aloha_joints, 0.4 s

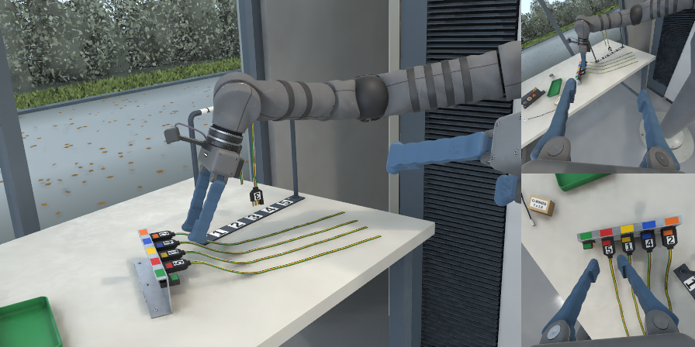R joints 78 7 -72 66 -143 92 -6, 696 56 121, 33 23 -91, 55 -83 -1, 37. L joints -9 41 71 138 -96 122 -84, 271 341 322, 52 -76 -38, -84 -39 -38, 124. Camera 320 956 515, 25 -92 -29, -97 -24 -7
[-0.159, 0.713, 1.237, 2.408, -1.675, 2.135, -1.474, 1.00, 1.369, 0.120, -1.259, 1.144, -2.501, 1.614, -0.096, 0.30]

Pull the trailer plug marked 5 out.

[-0.159, 0.712, 1.237, 2.408, -1.674, 2.135, -1.475, 1.00, 1.339, 0.076, -1.264, 1.057, -2.515, 1.548, -0.106, 0.30]
